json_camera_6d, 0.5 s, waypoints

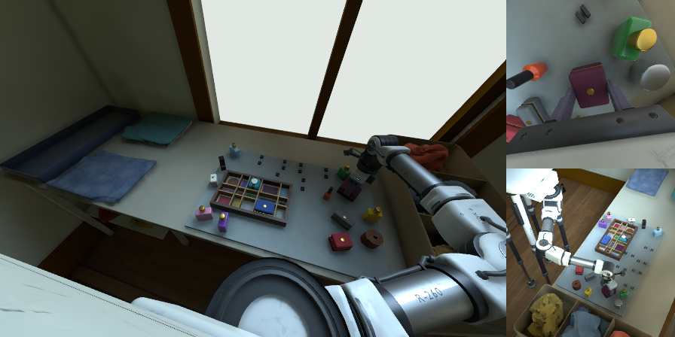R 405 79 696, -1 68 74, 73 -50 46, 57. Base. Camera 621, 0 -68 -74
{"arm": {"position": [0.405, 0.079, 0.696], "rotation": [-0.680, -0.542, 0.494, 0.733, -0.497, 0.465], "gripper": 0.057}, "base": [0.000, 0.000, 0.000]}

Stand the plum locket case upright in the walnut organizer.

{"arm": {"position": [0.388, 0.037, 0.651], "rotation": [-0.701, -0.527, 0.480, 0.713, -0.512, 0.478], "gripper": 0.047}, "base": [0.000, 0.000, 0.000]}
